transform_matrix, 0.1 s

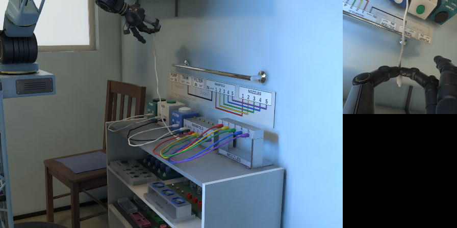R 678 -38 480, 86 -1 -51, -11 97 -22, 0, tips 0 -12 159, 30 95 176, 0 8 161, -30 94 176. Camera -270 -1702 491, 52 83 -21, 85 -53 0
matrix: -0.494 -0.112 0.862 0.678 -0.245 0.969 -0.014 -0.038 -0.834 -0.218 -0.506 0.480; gripper: 0.000; thumb: 0.000 -0.012 0.159; index: 0.030 0.095 0.176; middle: 0.000 0.008 0.161; ring: -0.030 0.094 0.176

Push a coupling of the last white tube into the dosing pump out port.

matrix: -0.461 -0.052 0.886 0.681 -0.150 0.988 -0.020 -0.038 -0.875 -0.143 -0.463 0.505; thumb: 0.000 0.008 0.144; middle: 0.000 -0.022 0.137
